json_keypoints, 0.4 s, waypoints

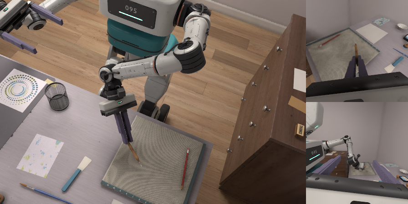R 427 -179 361, 8 99 -7, 99 -9 -11, 128. L 535 177 84, 51 54 -67, 80 -57 16, 9. Camera 932 337 1032, -53 -12 -84, -38 92 11
{"right": {"points": [417.1, -298.4, 369.4, 353.4, -172.7, 369.6, 499.8, -185.5, 352.6]}, "left": {"points": [473.5, 112.9, 164.6, 547.0, 169.1, 86.8, 523.6, 185.7, 82.1]}}

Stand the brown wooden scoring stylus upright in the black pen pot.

{"right": {"points": [417.1, -298.3, 369.5, 353.4, -172.5, 369.6, 499.9, -185.4, 352.6]}, "left": {"points": [440.7, 92.7, 237.7, 530.1, 123.2, 162.9, 515.4, 131.9, 151.7]}}
